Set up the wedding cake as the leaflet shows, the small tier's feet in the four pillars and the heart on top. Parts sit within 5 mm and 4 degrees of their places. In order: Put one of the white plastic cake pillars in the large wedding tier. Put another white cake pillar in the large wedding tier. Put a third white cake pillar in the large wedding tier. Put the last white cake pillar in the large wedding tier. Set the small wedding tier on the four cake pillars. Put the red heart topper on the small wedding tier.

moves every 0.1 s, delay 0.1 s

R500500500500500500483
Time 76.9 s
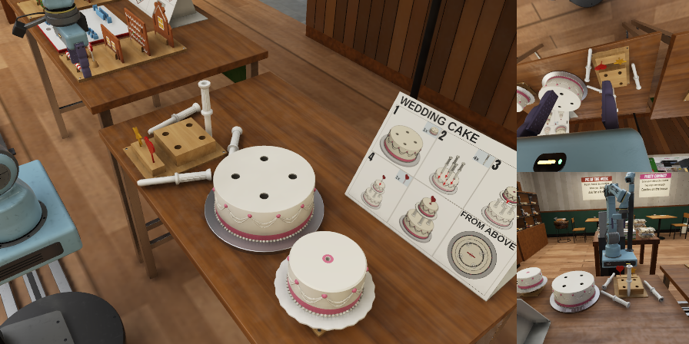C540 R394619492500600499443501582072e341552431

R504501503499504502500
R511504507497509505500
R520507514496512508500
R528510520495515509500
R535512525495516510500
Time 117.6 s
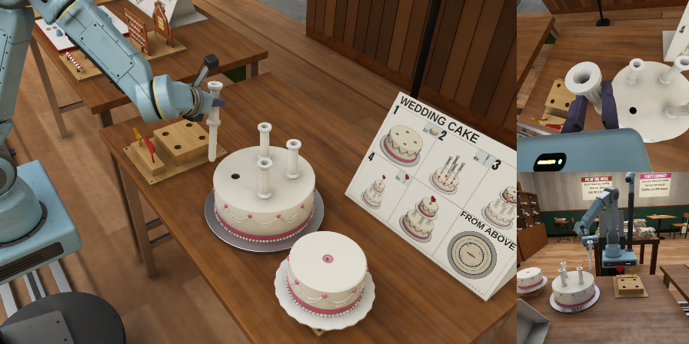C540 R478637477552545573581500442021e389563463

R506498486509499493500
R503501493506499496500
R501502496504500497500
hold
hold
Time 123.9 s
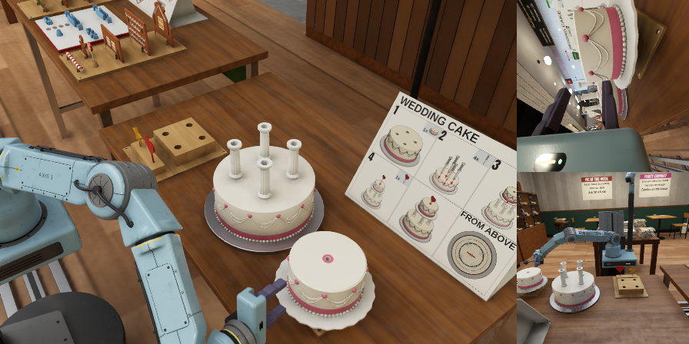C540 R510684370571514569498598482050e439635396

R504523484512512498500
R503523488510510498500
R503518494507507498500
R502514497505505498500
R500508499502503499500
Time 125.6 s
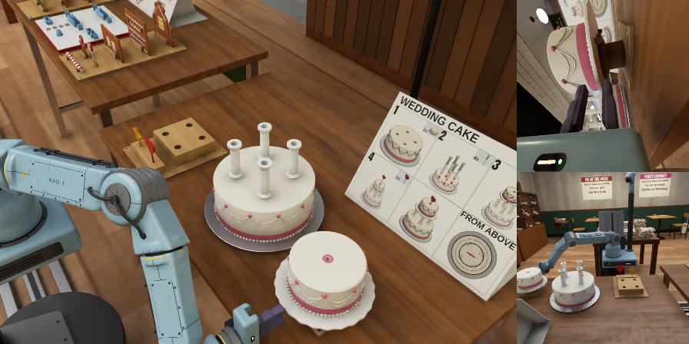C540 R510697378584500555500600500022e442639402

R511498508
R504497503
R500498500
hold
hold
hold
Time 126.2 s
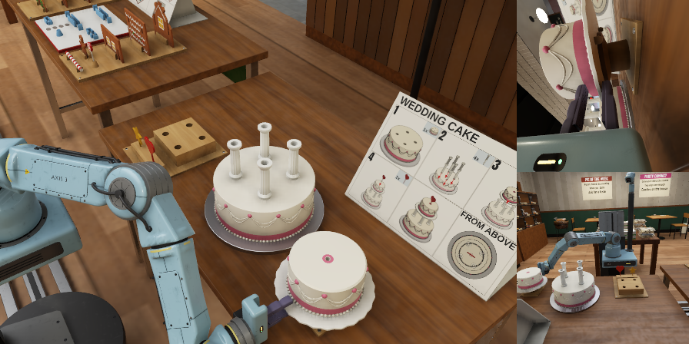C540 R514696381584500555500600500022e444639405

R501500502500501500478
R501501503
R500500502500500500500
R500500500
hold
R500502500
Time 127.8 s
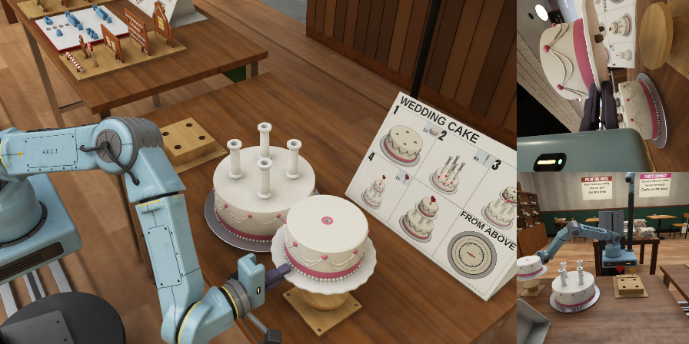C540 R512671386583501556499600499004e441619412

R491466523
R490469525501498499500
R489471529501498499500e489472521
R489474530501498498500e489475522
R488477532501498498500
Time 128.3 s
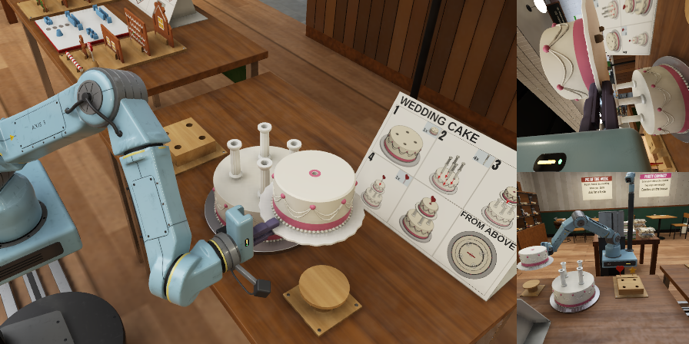C540 R507654400581501559499600499004e435601423

R487477533501497498500
R486480534
R487484534502498499500
R486485537502497499500
R486487537501497499500
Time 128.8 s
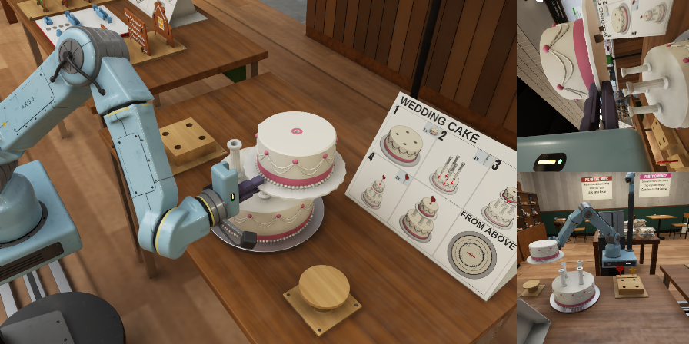C540 R499644418578501562499600499004e427588434

R486491537501498499500
R485494537501497499500
R485497538501497498500e490490518
R485502537502497498500
R487510535502497499500
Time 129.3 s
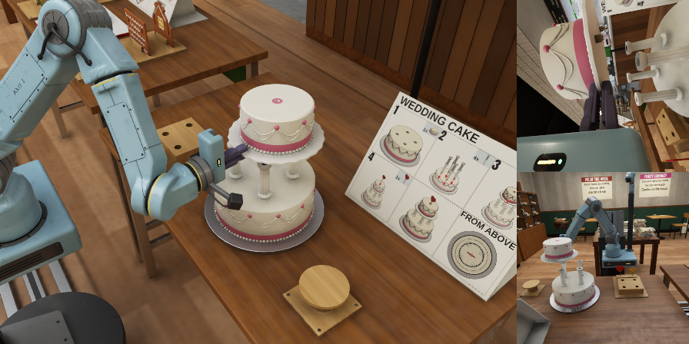C540 R491641439575501566500600499004e418579445

R489514528501497499500
R493516518
R497515509501499499500
R499510503
R500503501
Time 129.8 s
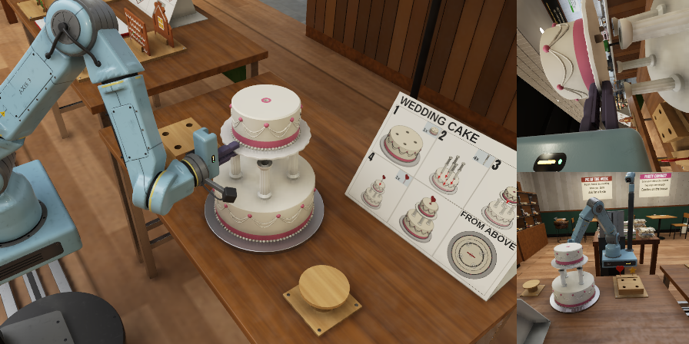C540 R487650450573502568499600499004e420580450

hold
R500499500
R500499500502500498500
hold
R500499500502500498500
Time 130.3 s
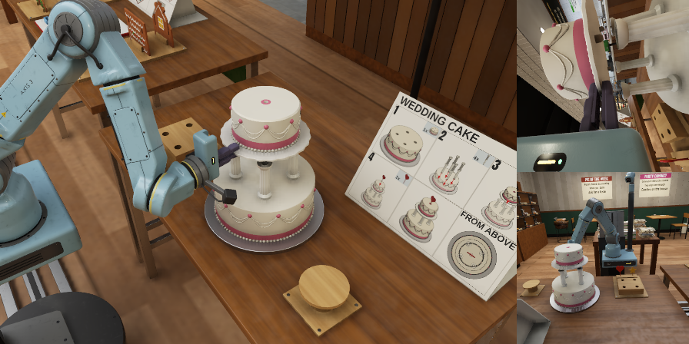C540 R487650450573501568499600499004e420581449

hold
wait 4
R500497500
hold
hold
hold
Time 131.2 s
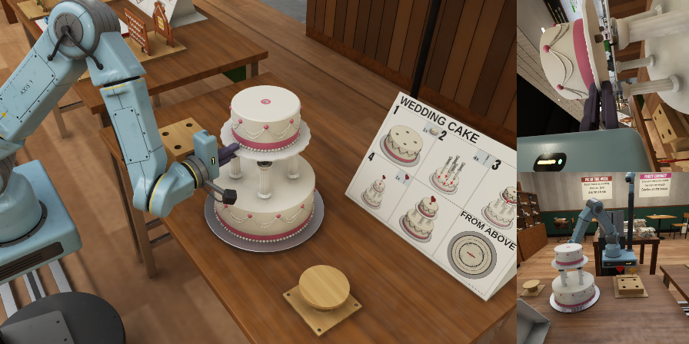C540 R487650450573500568500600500004e421581449

R499500500502500498500
R499501500
R499504500
R499506500501500498500
R500508500
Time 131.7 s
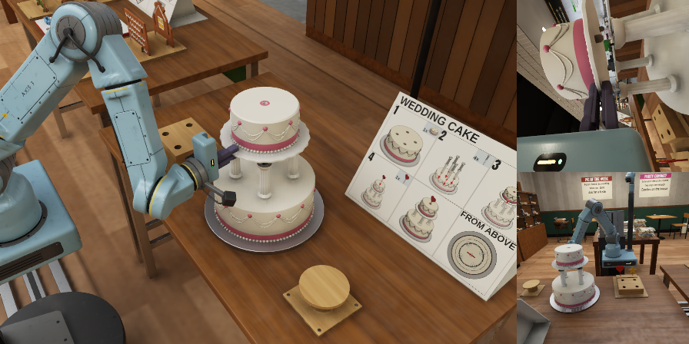C540 R486652450573499568501600500004e421582449

R500509500
R500509501
R500507500
R500503500
R500501500
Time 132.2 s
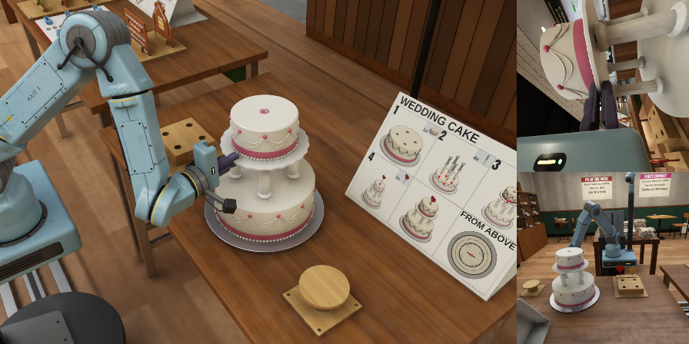C540 R486657450573499568501600500004e425586447

hold
hold
hold
R500500500500500500516
hold
hold
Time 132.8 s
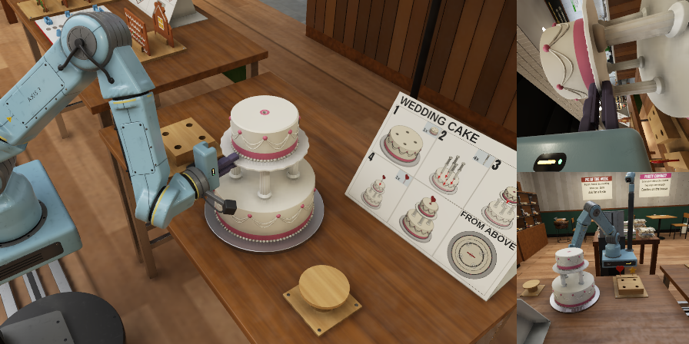C540 R486657450573499568501600501009e425586447

hold
hold
hold
R498501498500500500533
R494502495
R482502485
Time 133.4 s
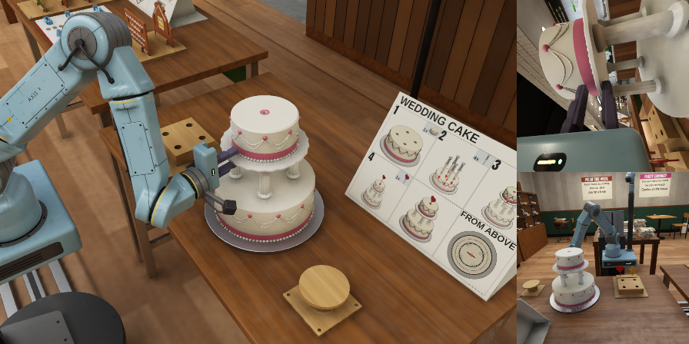C540 R486657449573499568501600501024e425586447

R472500476499498499500
R474493479495493498500
R480487490490489498500
R486486500487486498500
R489487504487485497500
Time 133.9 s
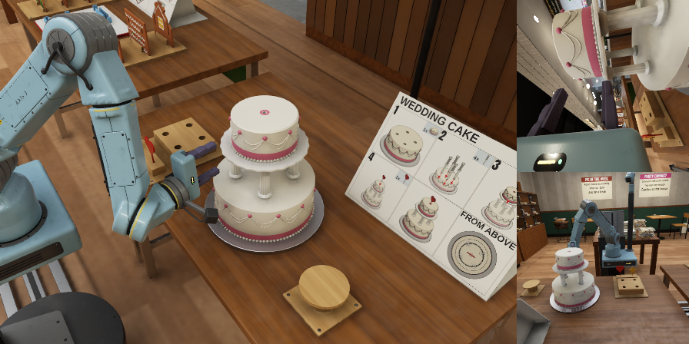C540 R475655441567502574504600494055e421581436

R491490507488485496500
R490491509488486495500
R490493511488486495500
R489493512488485494500
R490495512488485494500
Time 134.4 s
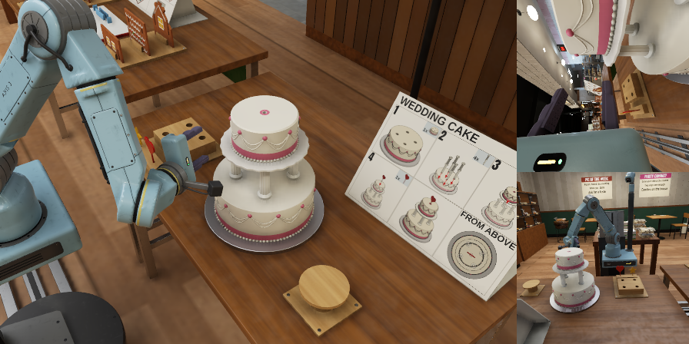C540 R469649445546517587516595473055e414575437

R489496513489486494500
R489497515490485493500
R489497516490485492500
R489498516490485492500
R488498517491485492500
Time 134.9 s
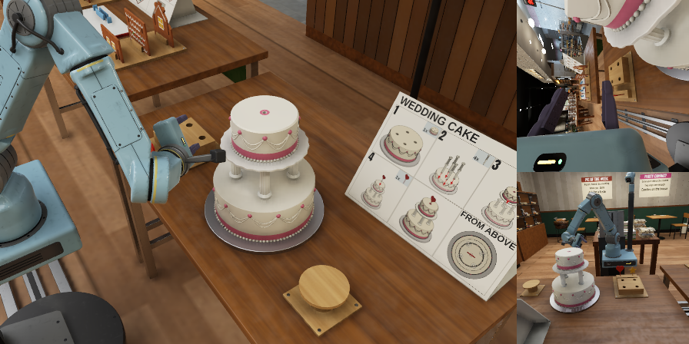C540 R463647452524531592537584462055e408570440

R488499518491485492500
R488500519492485492500
R488500519493485492500
R487501520493484491500
R487502522493484491500
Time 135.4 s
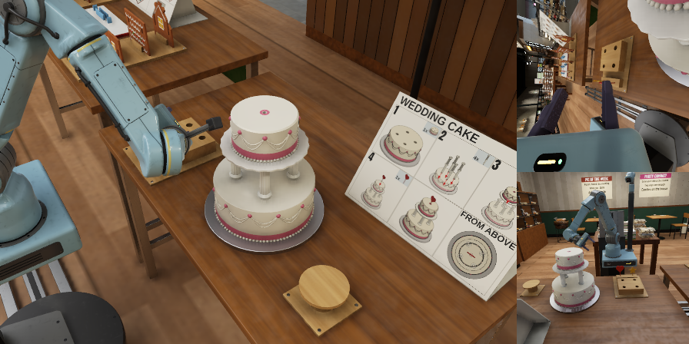C540 R457647462504543590561570463055e403567444

R487503522493484492500
R487504522493483492500
R487505522494483492500
R487506522494484492500
R487506522494484492500
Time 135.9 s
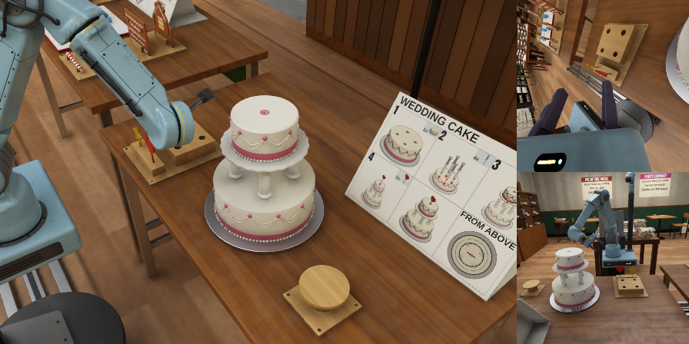C540 R450649474485555582581555478055e399565450

R487507523494484492500
R488508523494483492500
R488509522494483492500
R488509522494484492500
R489510521494484492500
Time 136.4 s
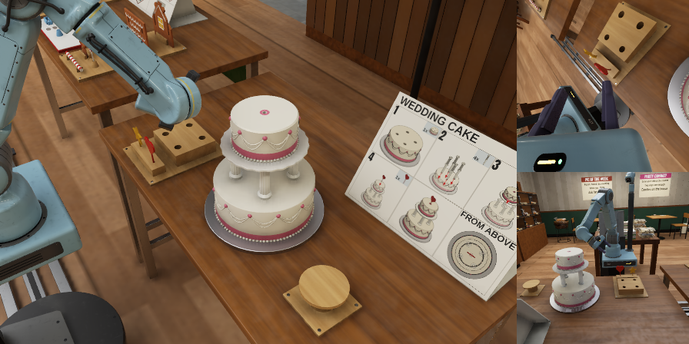C540 R443653486471567568592540500055e396564456

R490511519494484492500
R491512519493484491500
R491512518493485491500
R492513517494485490500
R493514515494485490500
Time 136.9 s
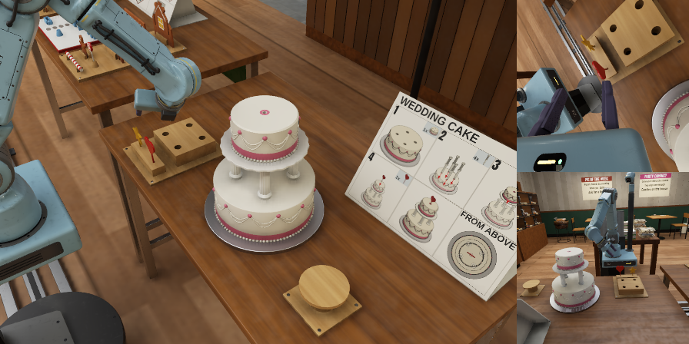C540 R437660498465581548593524527055e393565465

R493515514494485489500
R494516513495485489500
R495516511495485489500
R497517509496486488500
R498517507497488489500
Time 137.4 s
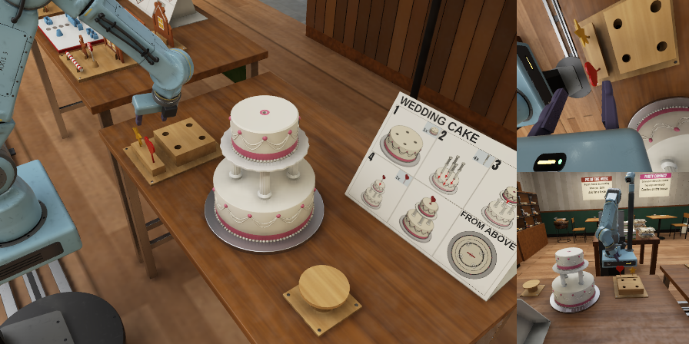C540 R434668505471590532587511549055e391565471

R499515504497490491500
R500511502498493494500
R500507501499496496500
R500504500
R500502500500499499500
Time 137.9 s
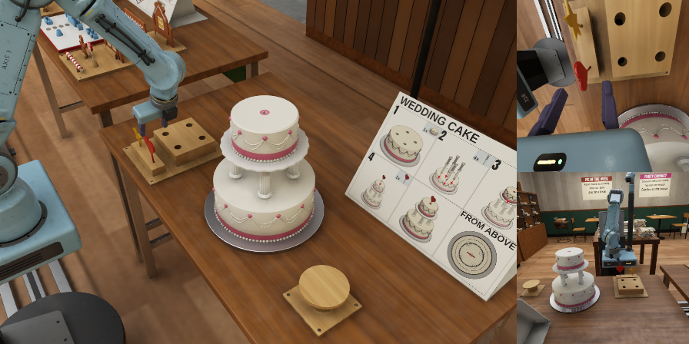C540 R433675507480595524578501562055e390566475

hold
hold
hold
R492507496500502499469
R484516493501504499500
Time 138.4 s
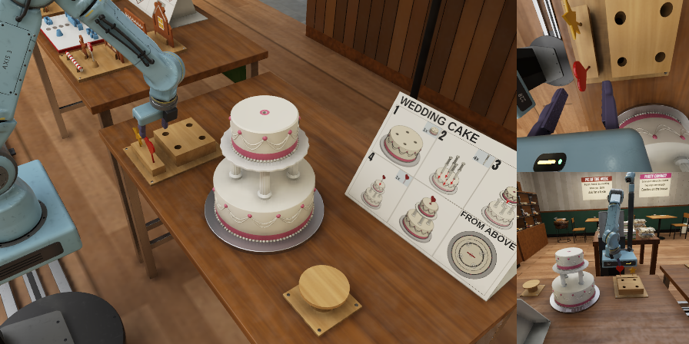C540 R433676507481595524578500563055e390567475

R482520493502505499500
R485520493501504498500
R489520494500503499500
R493519496
R496515497
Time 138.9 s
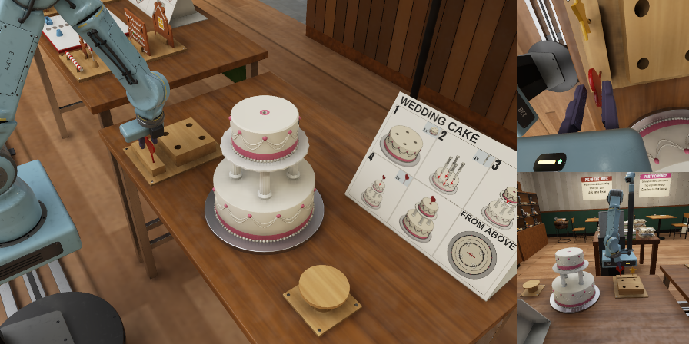C540 R425686503485595527582497557024e392567474

R496510497
R497506498
hold
hold
hold
R501500501500500500476
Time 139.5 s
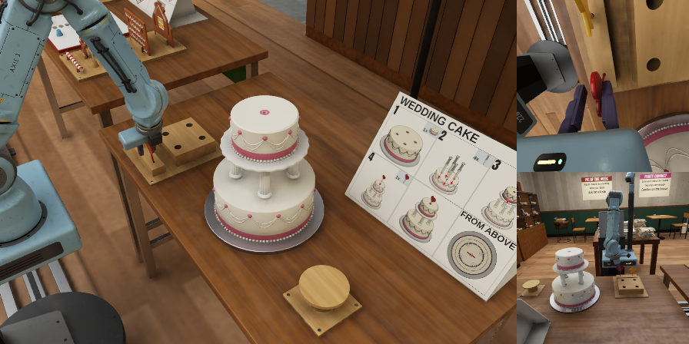C540 R424690502485595527582497557024e395569475

hold
R500500500
hold
hold
hold
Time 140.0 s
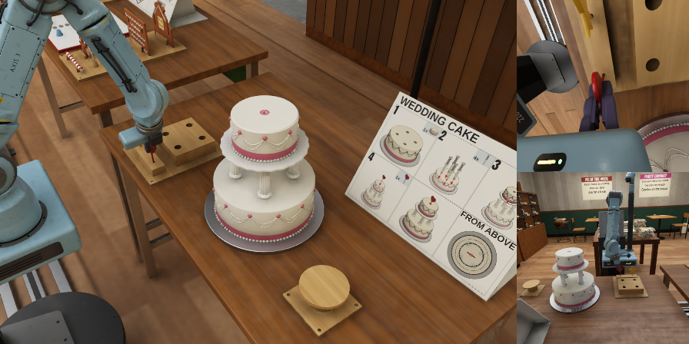C540 R424690502485595527582497557004e395569475

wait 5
R500501500
hold
hold
R500485499
R501469498500501500500
R506460496500507500500
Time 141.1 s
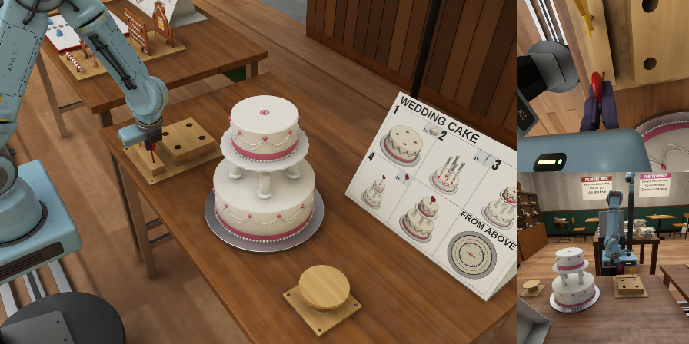C540 R424686502485595527582497557004e393568474

R515460494499513500500
R523459492499516500500
R529458490500517500500
R532458489500517501500
R533459489500516501500
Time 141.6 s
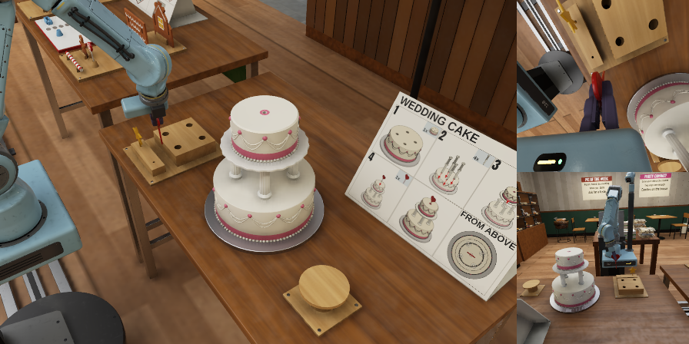C540 R437661497492595529595498531004e380559465

R534461489499515500500
R534462488499515500500
R535461488500515500500
R536461488500515500500
R537462488499515500500
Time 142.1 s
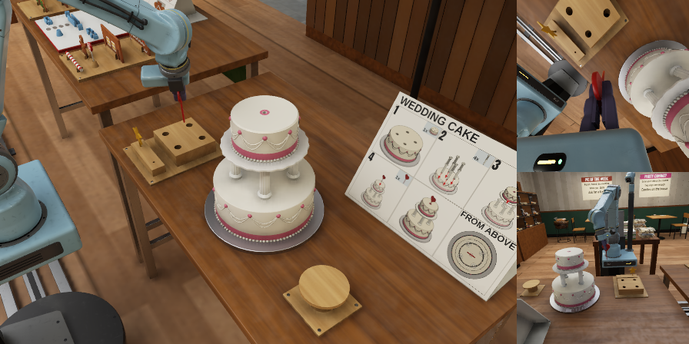C540 R454641491500596529600499506004e380559463

R537464488499516500500
R538464487500516500500
R539464487500516500500
R540466487500516500500
R541467487500517500500
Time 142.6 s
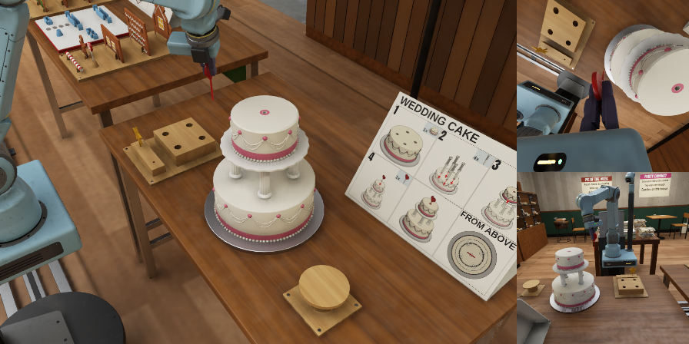C540 R474621485507596527597499475004e387562464

R540470486500517500500
R540473486499518500500
R539480487499518501500
R536489488500518501500
R529501490500516500500
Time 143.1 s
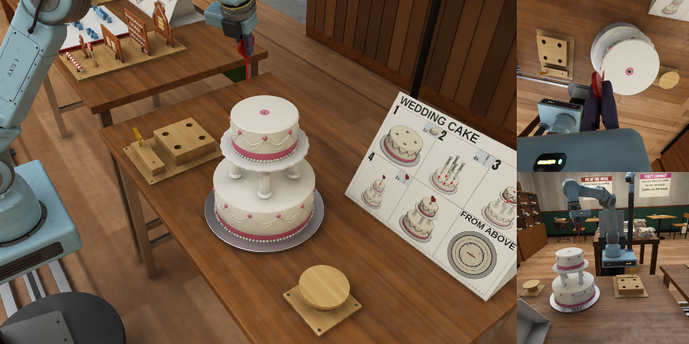C540 R495607477514597522583500445004e405572466

R520509493500513499500
R512514496500509500500
R507515498500506500500
R503512499
R500506500500501500500
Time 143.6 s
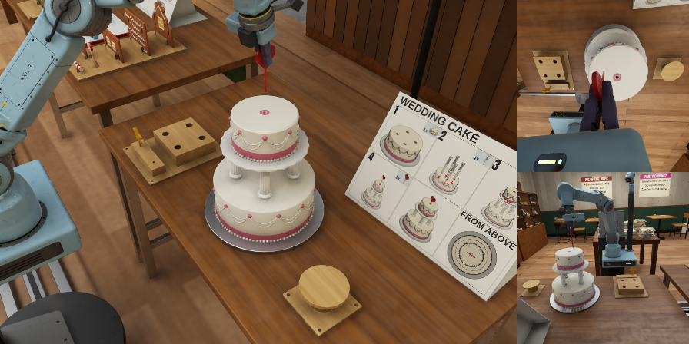C540 R503612474518597518571500430004e413578466

hold
R500501500
hold
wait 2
R500501488
R499502476
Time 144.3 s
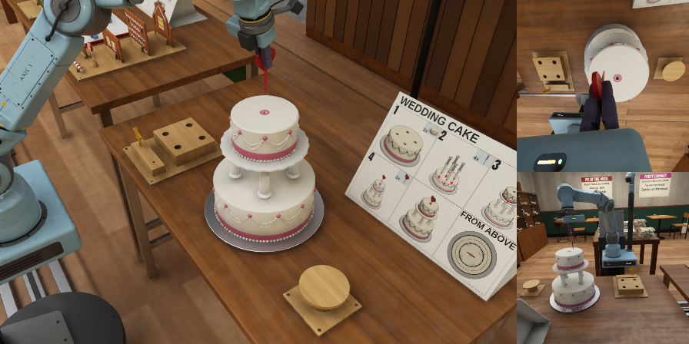C540 R503613474518597518571500429004e413578467

R499504475500501500500
R499506484e500500498
R500508492
R499510497
R500511499
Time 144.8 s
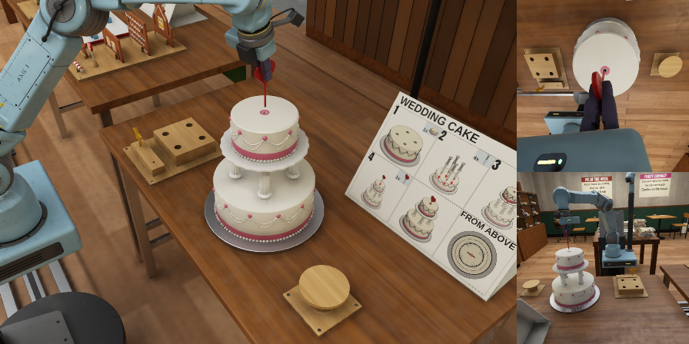C540 R503616465518597518570500429004e413577464

R500513500
R500519500
R500524500
R500519501
R500509501
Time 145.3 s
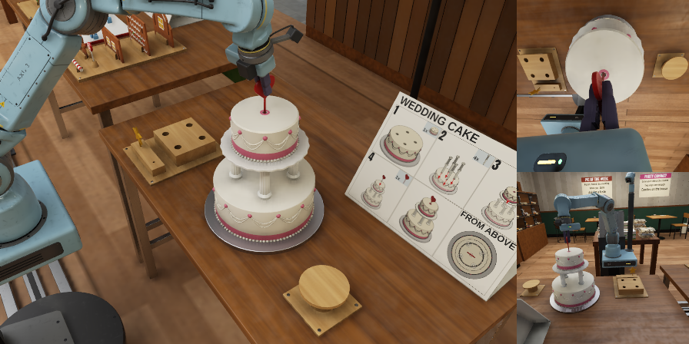C540 R503625464518597518570500429004e412578466

hold
hold
R500501500500500500540
R500500500500500500540
R503500497500500500540
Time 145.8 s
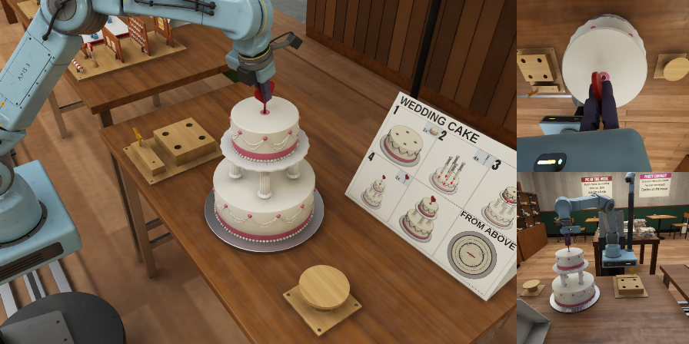C540 R503627465518597518570500429008e412578467

R505495494500500500540
R503480495500500501540
R497464499500500501532
R481462497500500500500
R466469494
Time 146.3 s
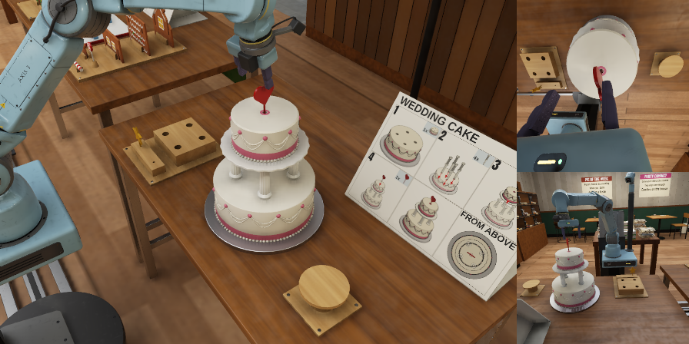C540 R502617463518597518570500429072e413578464

R460477493
R466487494
R480495497
R493499499
hold
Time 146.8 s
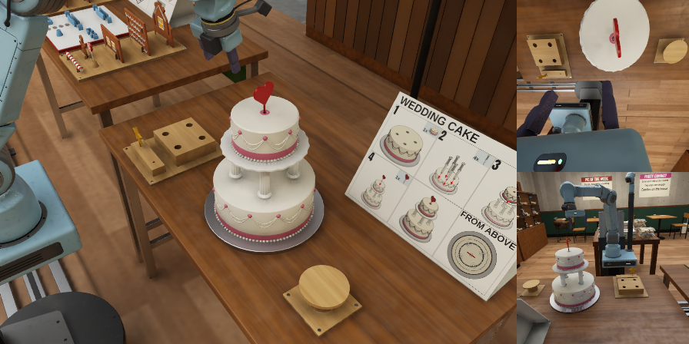C540 R487608460518597518570500429072e397566462

hold
hold
hold
hold
hold
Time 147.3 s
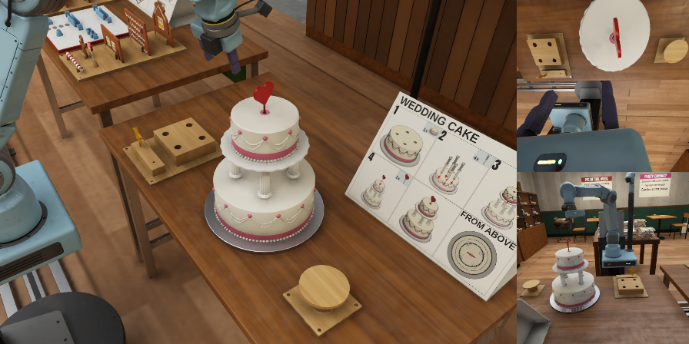C540 R487608460518597518570500429072e397566462

hold
hold
hold
hold
hold
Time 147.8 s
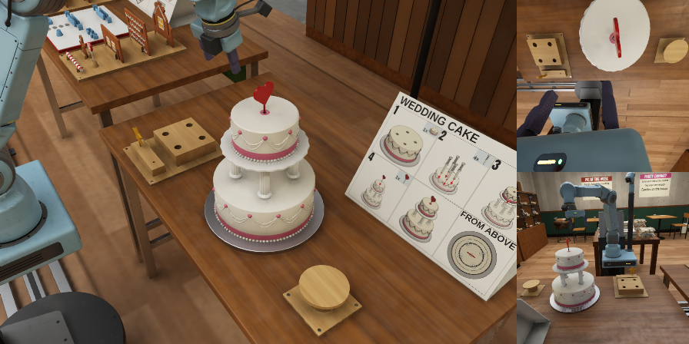C540 R487608460518597518570500429072e397566462

done
